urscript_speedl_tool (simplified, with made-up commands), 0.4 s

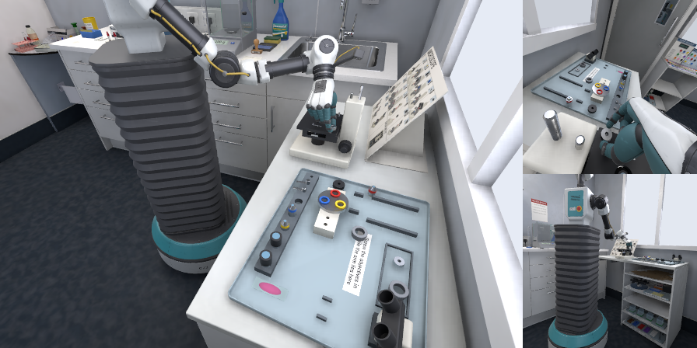R 202 425 721, 30 94 -16, -46 0 -89, 15, tips 14 26 124, 16 65 125, 7 45 63, -9 42 56, -22 42 51. Base. Camera 1382, -2 65 76, 100 3 0

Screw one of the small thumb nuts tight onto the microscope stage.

speedl(in_tool([0.005, 0.002, 0.002, 0.69, 0.01, -1.90]), a=5)
rq_move(216)
set_thumb([0.003, 0.000, 0.000])
set_index([0.000, 0.005, 0.000])
set_middle([0.000, -0.002, 0.013])
set_ring([-0.003, -0.001, 0.008])
set_little([-0.001, -0.005, 0.010])
set_base([0.000, 0.000, 0.000])
